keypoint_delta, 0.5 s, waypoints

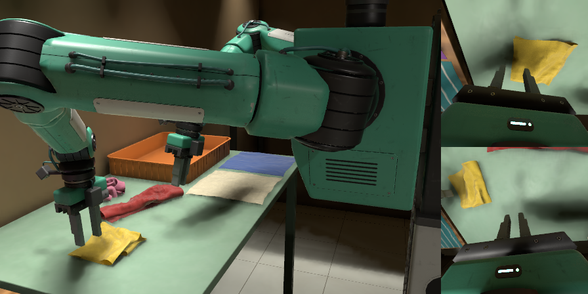R -110 366 1046, -20 97 -12, 45 20 87, 18. L -296 429 867, 6 100 -1, 48 -2 88, 40. Base. Camera 489, 0 26 97, 100 1 0

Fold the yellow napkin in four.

R500500500 L509550490482499516494502510 B500500500
